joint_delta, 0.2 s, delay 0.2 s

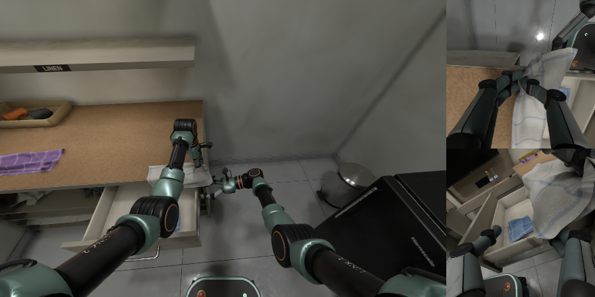R joints 26 -10 43 67 -81 4, 501 84 777, -7 96 -27, 92 -4 -38, 63, tips 0 -41 145, 12 40 146, -12 40 146. L joints 39 -12 61 -4 -96 11, 617 115 819, 5 -10 -99, -100 -9 -4, 0, tips 0 7 146, 12 -4 147, -12 -6 148. Torso joints 705. Base. Head 0 48. Camera 133 0 1465, 67 0 -74, 0 -100 0

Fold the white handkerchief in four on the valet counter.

R502501512496492538501t500499500m500500500 L500501497501502500500t500474484i500520489m500522488 B500500500
